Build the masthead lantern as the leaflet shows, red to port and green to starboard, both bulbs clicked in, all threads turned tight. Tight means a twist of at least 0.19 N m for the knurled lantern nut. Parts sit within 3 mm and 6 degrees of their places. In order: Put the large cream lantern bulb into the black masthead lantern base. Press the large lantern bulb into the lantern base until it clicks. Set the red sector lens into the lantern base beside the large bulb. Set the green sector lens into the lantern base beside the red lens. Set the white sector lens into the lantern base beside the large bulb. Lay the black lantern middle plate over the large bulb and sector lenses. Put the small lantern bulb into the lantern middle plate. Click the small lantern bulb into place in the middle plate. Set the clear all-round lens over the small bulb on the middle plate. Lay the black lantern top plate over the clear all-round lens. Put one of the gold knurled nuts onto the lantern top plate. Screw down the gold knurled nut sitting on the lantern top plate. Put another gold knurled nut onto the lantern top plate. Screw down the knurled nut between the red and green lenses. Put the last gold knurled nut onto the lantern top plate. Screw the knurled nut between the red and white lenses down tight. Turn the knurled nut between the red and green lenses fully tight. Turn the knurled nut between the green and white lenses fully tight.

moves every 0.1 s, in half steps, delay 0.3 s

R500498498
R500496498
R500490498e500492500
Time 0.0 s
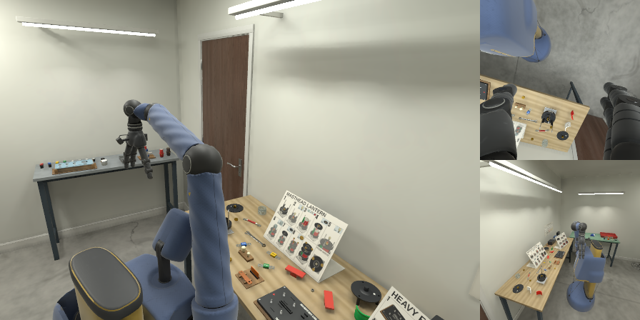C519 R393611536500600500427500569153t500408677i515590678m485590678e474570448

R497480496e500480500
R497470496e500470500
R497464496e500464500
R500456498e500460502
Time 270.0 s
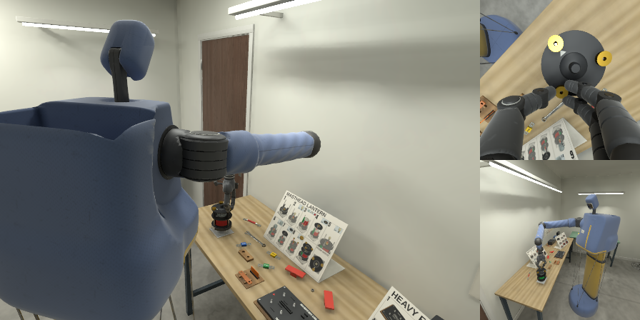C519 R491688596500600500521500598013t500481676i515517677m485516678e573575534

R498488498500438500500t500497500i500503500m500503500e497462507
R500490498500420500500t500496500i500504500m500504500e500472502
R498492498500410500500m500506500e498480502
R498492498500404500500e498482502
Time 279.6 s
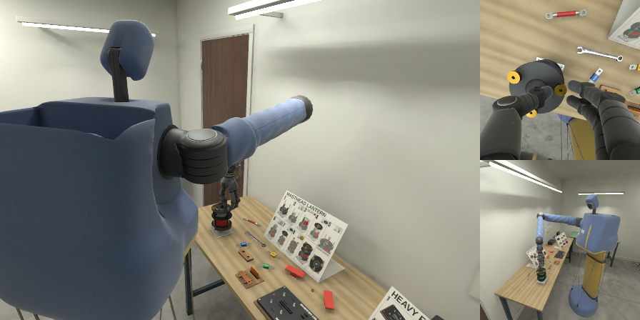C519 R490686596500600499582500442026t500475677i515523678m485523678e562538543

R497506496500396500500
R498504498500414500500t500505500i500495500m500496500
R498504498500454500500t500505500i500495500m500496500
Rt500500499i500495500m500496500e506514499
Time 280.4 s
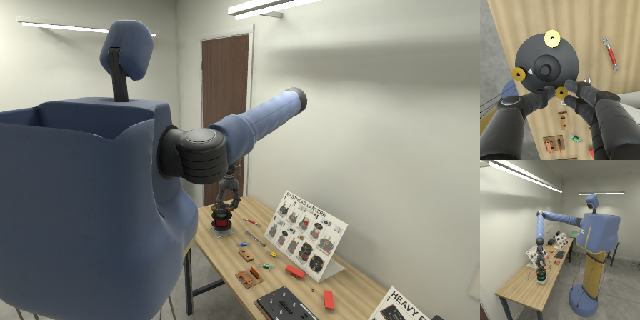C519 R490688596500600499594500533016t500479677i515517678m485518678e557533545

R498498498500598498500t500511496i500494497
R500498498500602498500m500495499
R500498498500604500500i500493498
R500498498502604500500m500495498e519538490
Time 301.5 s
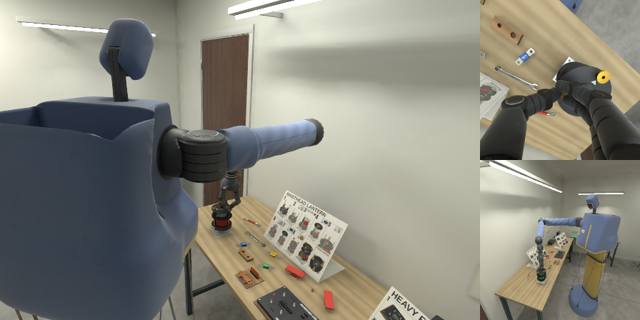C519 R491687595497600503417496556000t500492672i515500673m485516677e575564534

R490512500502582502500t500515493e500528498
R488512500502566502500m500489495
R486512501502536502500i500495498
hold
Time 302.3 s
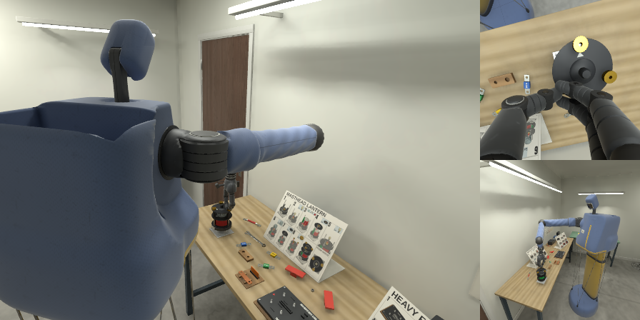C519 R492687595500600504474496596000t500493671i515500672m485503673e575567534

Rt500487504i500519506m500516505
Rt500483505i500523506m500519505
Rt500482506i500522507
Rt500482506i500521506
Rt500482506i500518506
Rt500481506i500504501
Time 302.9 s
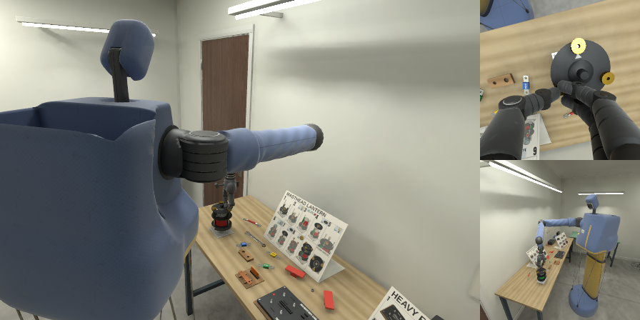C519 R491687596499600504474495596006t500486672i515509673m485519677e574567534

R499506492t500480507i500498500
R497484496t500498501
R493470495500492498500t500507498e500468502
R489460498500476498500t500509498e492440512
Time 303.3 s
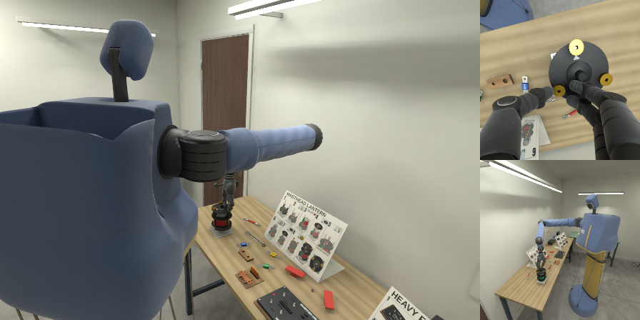C519 R491688596499600505474495597034t500468678i515526678m485523678e575568533

R486464499499454496500e486440515
R484478499497430496500e483462515
R482490499497410494500e479480518
R478496500497400494500e477480520
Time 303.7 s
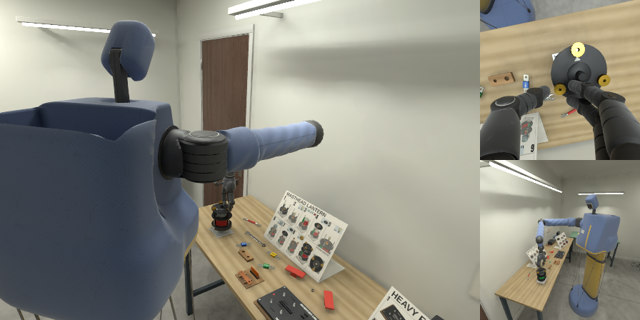C519 R490682596499600505463495593028t500473677i515524678m485523678e573558535

R476498500499394494500e477474520
R476498500497392496500e473476521
R475498499497396496500e471478522
R477498498497402496500
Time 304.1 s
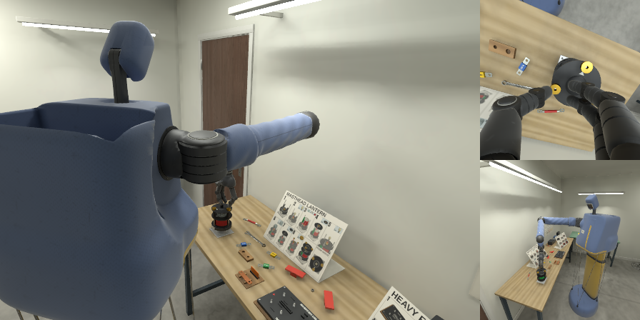C519 R486681596500600503415498552027t500474677i515524678m485523678e568553540

R478494500497404496500e481494516
R480498500497400496500
R478498500495396497500
R476498500495392497500e466476523
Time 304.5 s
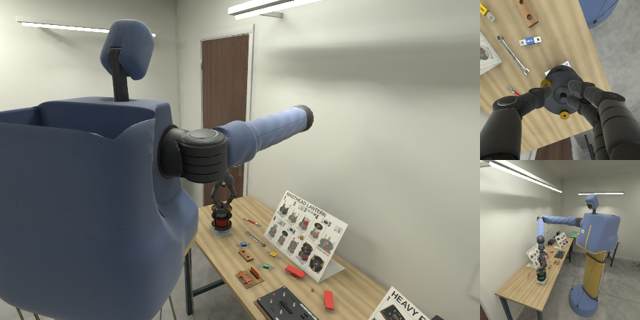C519 R482681596501600501402501481027t500474677i515524678m485523678e563548544

R476498500496392499500e465470521
R475498499496394499500
R475496499496394499500
R475498499494394501500e465474519
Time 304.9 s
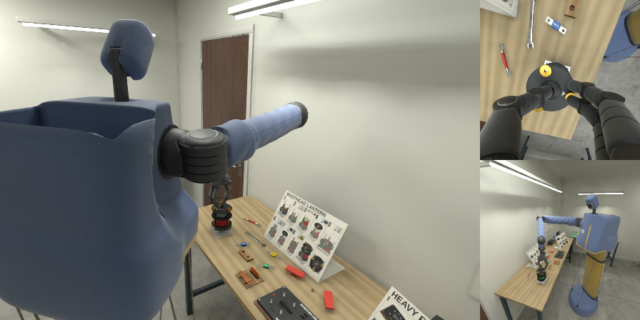C519 R478681597502600499442500419027t500474677i515524678m485523678e556544548

R478496500494398501500
R480498500496406501500
R482502499496418501500
R484506499496430501500e472486513
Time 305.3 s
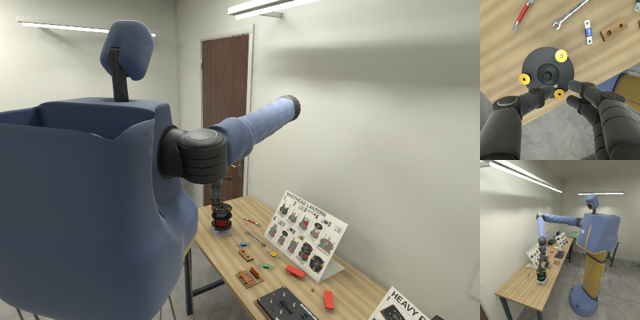C519 R473681597503600497514497401027t500474677i515524678m485523678e549537552

R486512499496444501500
R489522498498466500500
R494528499500484500500
R498528498
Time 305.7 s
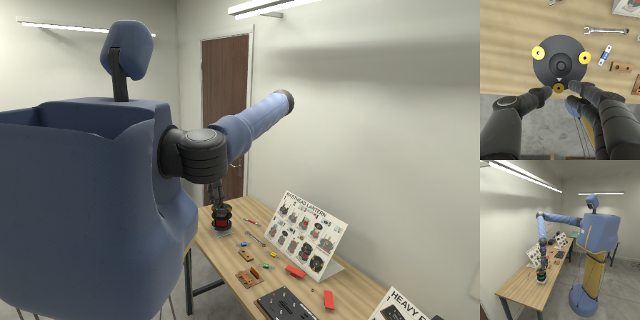C519 R470682597504600496565494424027t500474677i515524678m485523678e543534555

R500522498t500506499i500494499m500495500
R498510498500500500500
Rt500505500i500494500m500495500
Rt500504500i500495500m500495500
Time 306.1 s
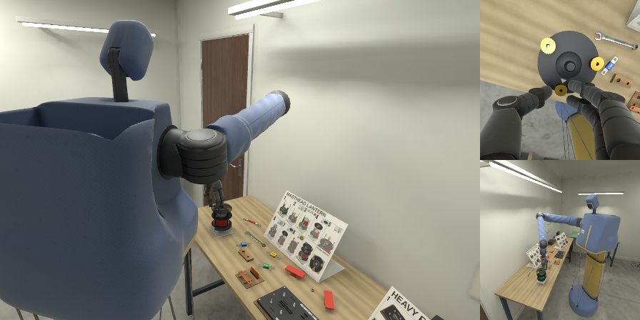C519 R469688597504600496573494432027t500475677i515524678m485523678e541538556

Rt500504500i500501500m500495500
Rt500501500i500498500m500499500
Rt500510496i500490497m500492497
Rt500520491i500482493m500485493
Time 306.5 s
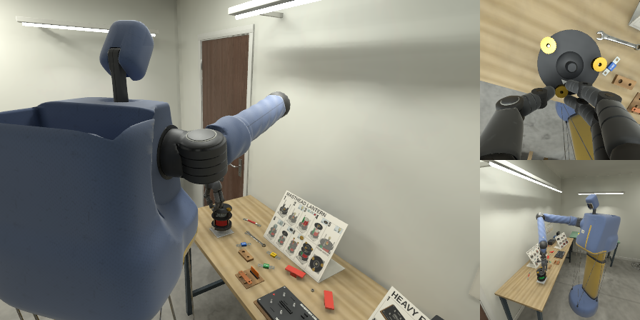C519 R469688597504600496573495432016t500480677i515519678m485517679e542538556

Rt500525488i500479491m500480491
hold
R499500496500510500500
R499500496500538500500
R499500496500564500500e519530494
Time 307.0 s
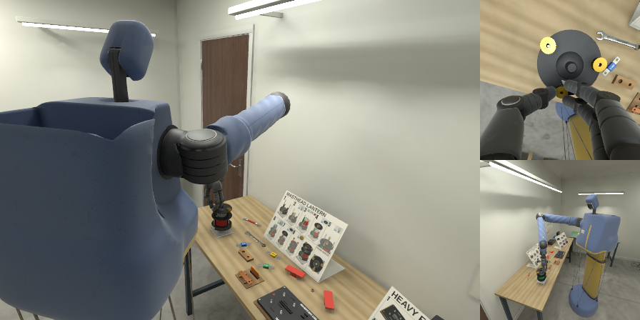C519 R469689597504600496573494432011t500482675i515516677m485515677e542538556

R500500498500578500500
R500500498500580500500
R499500496500580500500e519530492
R499500496500580500500
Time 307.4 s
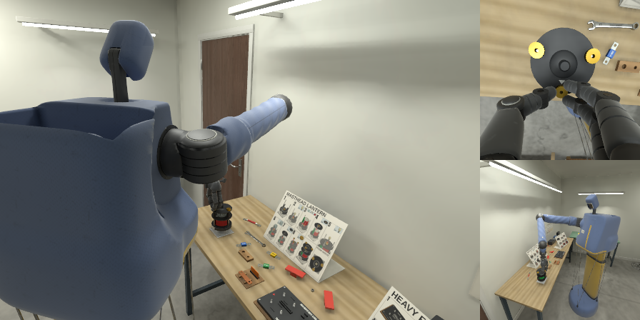C519 R470688598502600495543495410011t500482675i515516677m485515677e545542555

R499500496500580500500
R499502496500580500500
R501504494498582500500t500523489m500487495
R499508494498582500500t500513495i500484494e524540487
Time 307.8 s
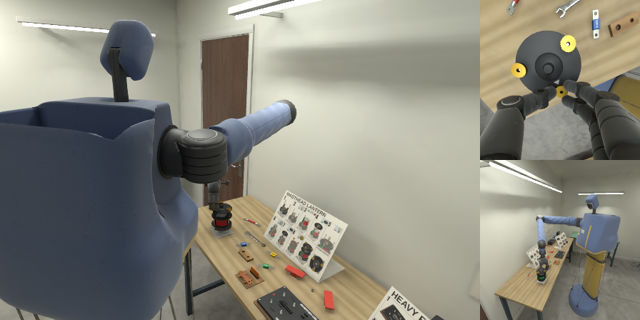C519 R470688598499600495489495401008t500483675i515515677m485512676e550547553

R499508494498580500500e520534488
R499508494498582500500t500514494i500483493m500486494e520532488
R497510494498582500500
R497510494498582500500t500515493i500483492m500486493
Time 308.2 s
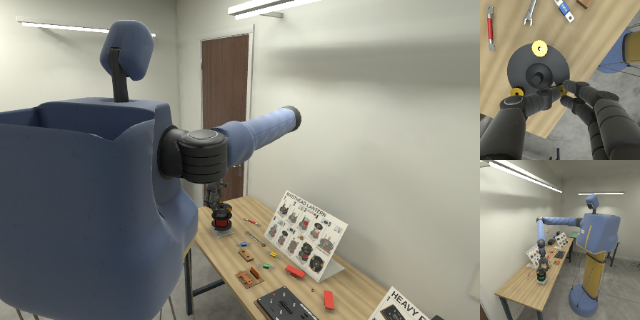C519 R470687598497600496438495422000t500490672i515514677m485511676e555553550

R497510493500582500500
R497510494500582502500e520534488
R495510495498582502500
R493510497498574502500
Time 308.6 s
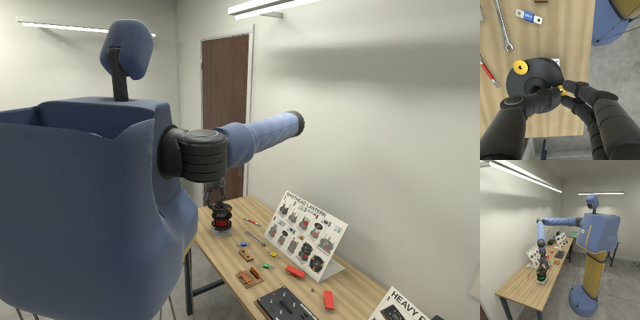C519 R471687597496600498406496466000t500490672i515513677m485512677e558558548

R494510499498546502500
R494512501500520502500
hold
hold
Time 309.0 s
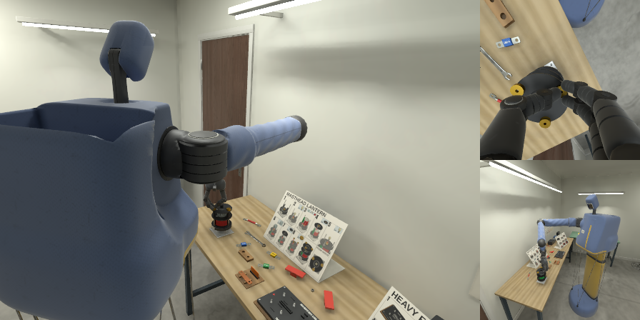C519 R471687596496600500401496510000t500491672i515511677m485514677e560562546

Rt500513494i500487493
Rt500505498i500494496m500491496
Rt500492503i500506500m500502500
Rt500485505i500512501m500509501
R494510501t500483506i500514502m500510502
Rt500481507i500515502m500510501
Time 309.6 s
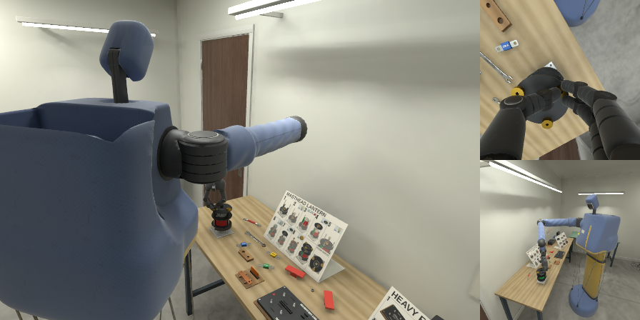C519 R470687596496600500401496512000t500490671i515511676m485514677e560562547

Rt500480508i500505501m500504501
Rt500479508m500501500
R504508499t500478508i500499500m500499500
R506498499t500476508i500499500
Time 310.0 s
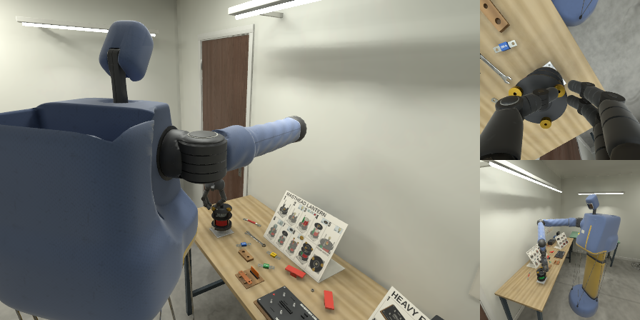C519 R469687597496600500401496513018t500485672i515525678m485525678e560562547

R507486503500498500500t500475507
R505462513500486502500t500501499
R510456531500470500500t500510497
R520470555500450500500t500513497e486466511
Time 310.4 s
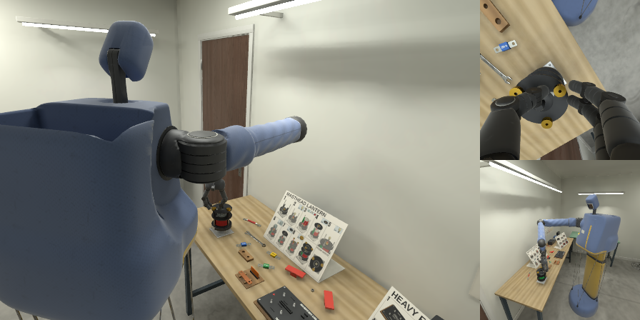C519 R471686597495600500401495513040t500462680i515524678m485524678e561562546

R528490572500438500500e477470517
R530502574500440500500
R523514557500452500500
R512518534502470500500
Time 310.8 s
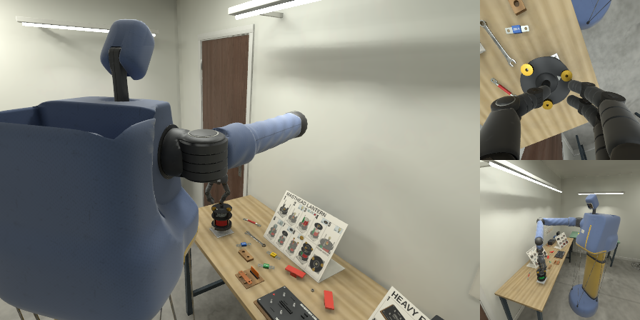C519 R475680608495600499402495481029t500473677i515524678m485524678e558554548

R504532509
R497532496
R497522496t500506500i500495500m500495500
R498510498
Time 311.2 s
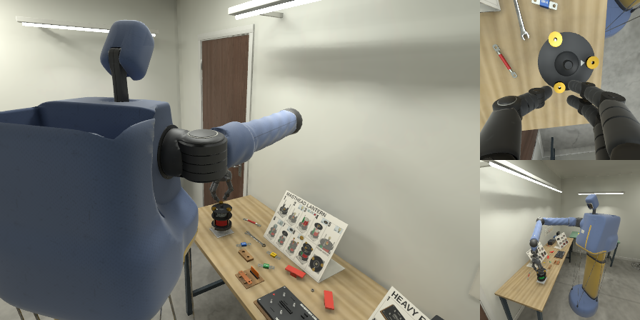C519 R479685616495600497409494459027t500474677i515524678m485524678e555555550

Rt500506500i500495500m500495500
Rt500501500i500494500m500495500
Ri500495500m500495500
Ri500494500m500495500
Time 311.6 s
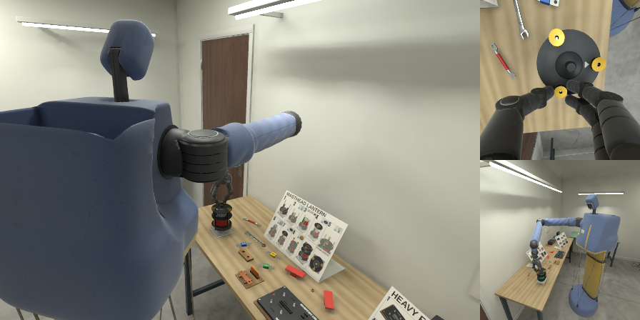C519 R479688616496600498409495459018t500479677i515520678m485520678e555557550

Rt500508497i500495498m500496498
Rt500518493i500489495m500489495
Rt500527488i500482492m500482492
Rt500527487i500481491m500482492
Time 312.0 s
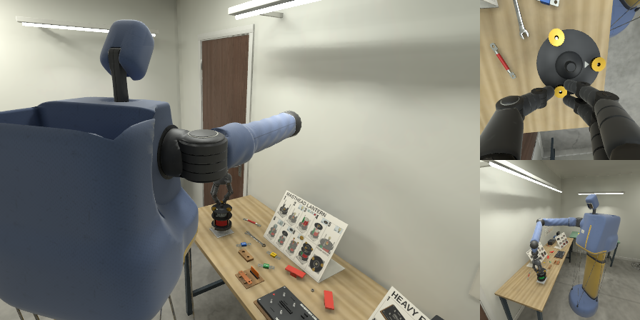C519 R479688616496600498409495459015t500479677i515515679m485516678e555557551

Rm500482492
Rt500525488i500480491m500482492
R495500497500508500500
R495500495500536500500
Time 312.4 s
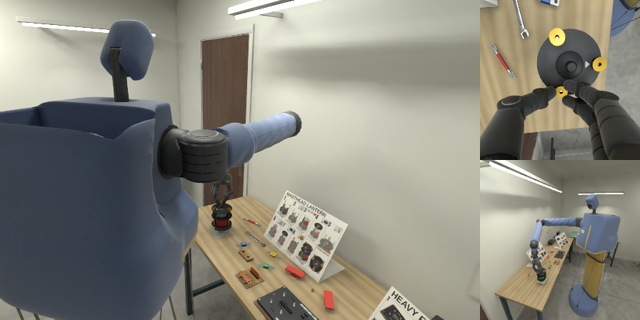C519 R479688616495600498409495459011t500482676i515515678m485515677e555557550

R495500495500562500500e511524494
R495500495500574500500
R495500495500576500500
R495502495500578500500m500487495
R495502495500578500500e509526492
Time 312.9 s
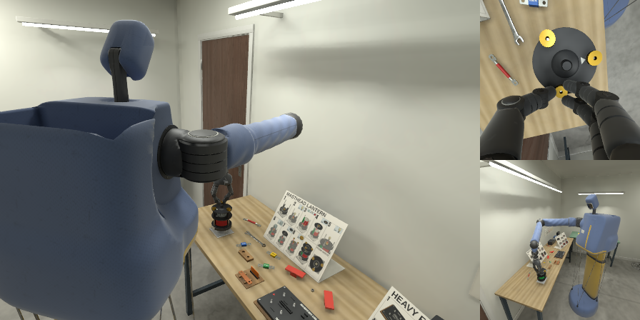C519 R479688616495600499401495487010t500482676i515515678m485513676e557561549

R493502495500578500500
R493502495500578500500
R493502495500578502500
R493502497500578502500e502524498
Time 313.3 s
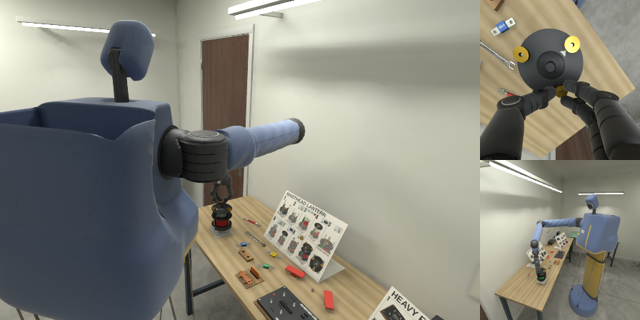C519 R479688616496600502408495540009t500482676i515515678m485512676e559565547

R493502497500578500500e494514503
R491502498500578500500e489494508
R492502500500578500500e489496508
R494506501500578500500t500523490i500485493e494512503
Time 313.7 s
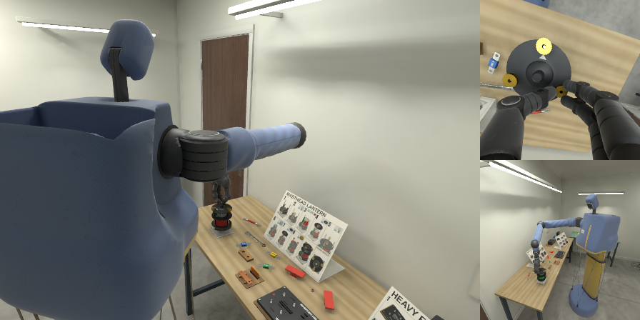C519 R479688615497600504442495581009t500482676i515514677m485512676e560569547

R498510500500578500500t500515493m500485493
R498510500500570500500m500484493
R498510500500544500500t500515493i500487494m500483493
Rt500516492i500486493m500483492
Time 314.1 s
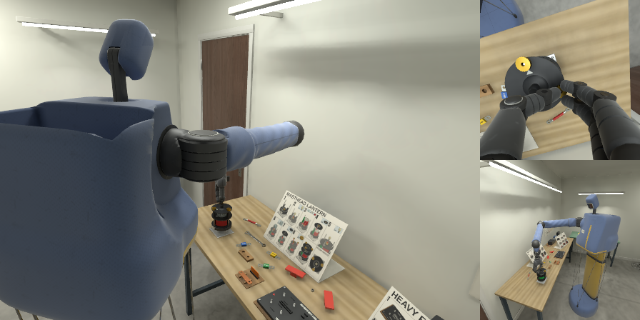C519 R478687615500600505493495600000t500490672i515509676m485514677e558569548

R500510498
hold
Rt500515493i500488494m500483493
Rt500507497i500495497m500491496
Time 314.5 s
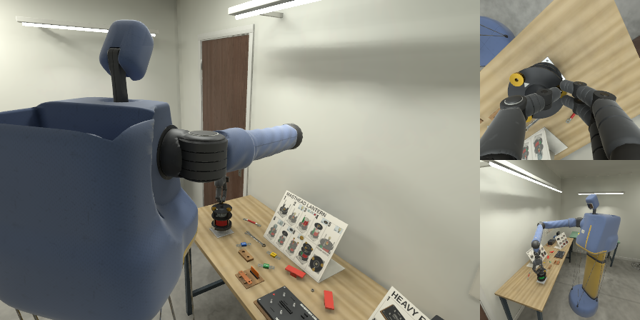C519 R478687615501600504517496598000t500490672i515509676m485514677e557571548

Rt500493503i500507501m500503500
Rt500485504i500514502m500510501
Rt500483505i500516502m500511501
Rt500481506i500515502m500509501
Rt500480507i500505501m500503501
Rt500479507
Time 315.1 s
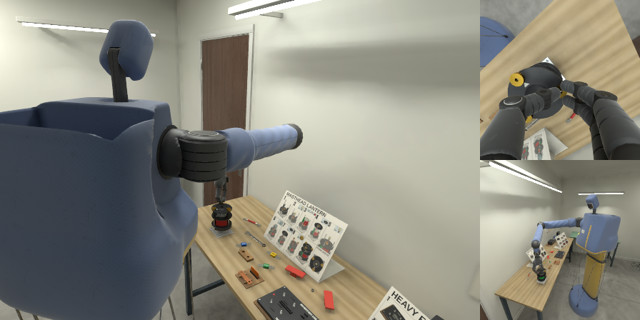C519 R478687616501600504517496598008t500488672i515517677m485519677e557571548

R498508490t500476507i500499500e504500497
R498504490t500474507e502488500
R497494496t500489503e498482502
R497486494e498474502
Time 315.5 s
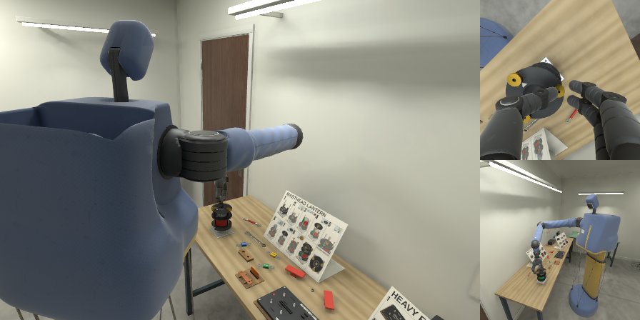C519 R478687616501600504518496598021t500482673i515525678m485525678e557570548

R497478494e504470497
R497466496t500501500e504472499
R497462496t500504499e505478495
R497470496500500500500t500508498e504488499
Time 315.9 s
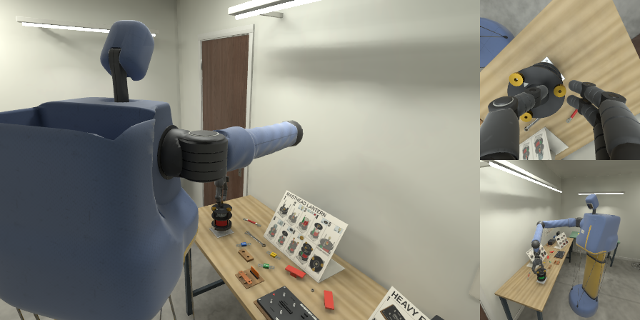C519 R478686616501600504518496598038t500465679i515525678m485524678e557565549

R498472500t500508498
hold
hold
hold
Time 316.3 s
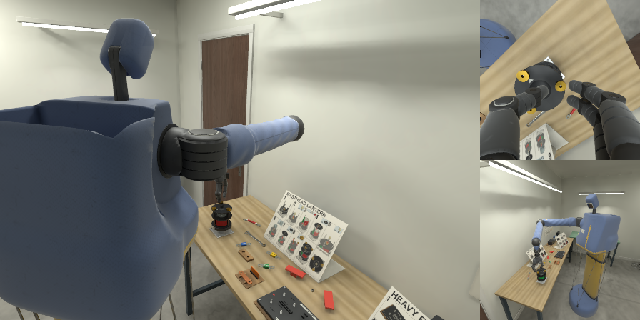C519 R478680615501600505518495598032t500470678i515525678m485524678e558561548

R496498499
R495494497500498500500t500495500i500505500m500506500
R490488490502494502500t500487500i500514500m500514500
R484480479506484501500t500485500i500515500m500515500
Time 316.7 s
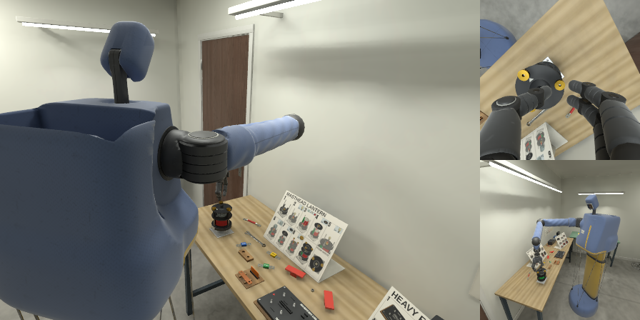C519 R478679615501600505518495598029t500473677i515525678m485524678e558560548

R475470466510470498500
R470462457512456498500
R465458452517444495500e519472484
R464456450521438492500e521462482
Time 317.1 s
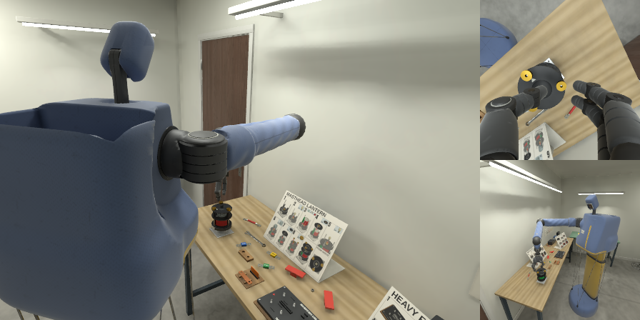C519 R476677613500600507511493599055t500461677i515538678m485537679e560558547

R465456452521438490500e517466485
R467462453516444489500e514476487
R470462461515456491500e508476490
R475470464511466492500e507484493
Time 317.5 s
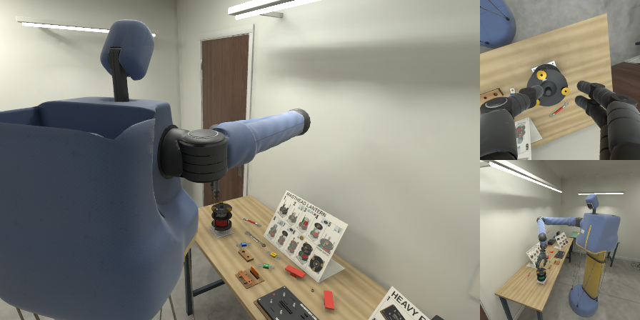C519 R469668604499598520470480593060t500458677i515540678m485540679e563551544

R481474473507478495500e503488495
R485484483503488495500
R490492490
R495496497500498500500
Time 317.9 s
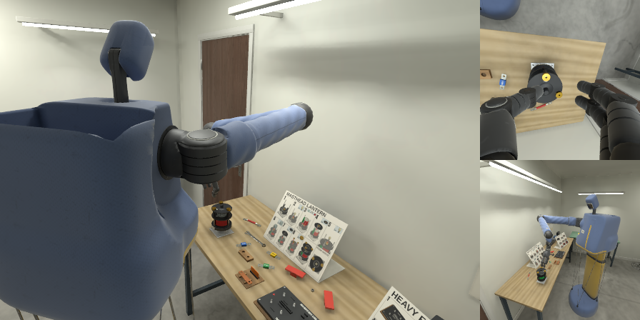C519 R464661596498595530442474578060t500458677i515540678m485540679e564546543

R498498498
hold
hold
hold
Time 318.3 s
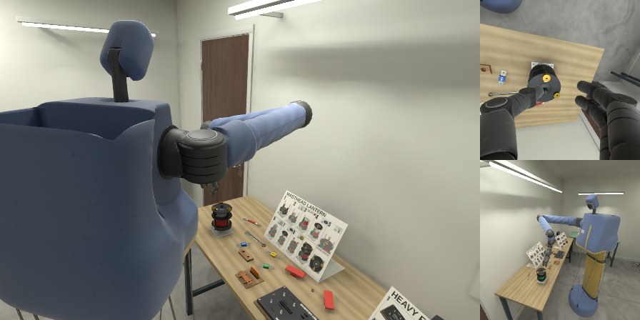C519 R463660595498595531439474575060t500458677i515540678m485540679e564545543

hold
hold
hold
hold
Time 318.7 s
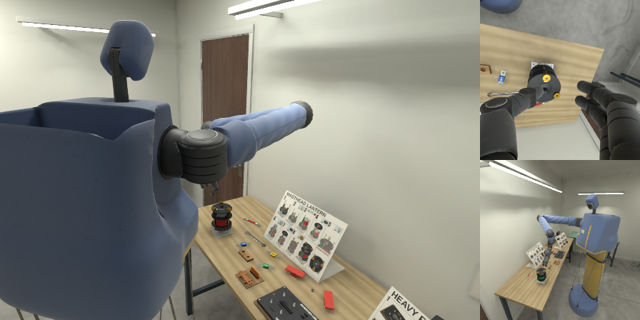C519 R463660595497595531439474575060t500458677i515540678m485540679e564545543

hold
hold
hold
hold
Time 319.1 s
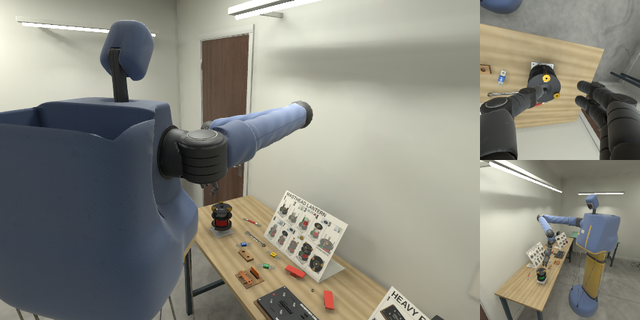C519 R463660595497595531440474575060t500458677i515540678m485540679e564545543

done
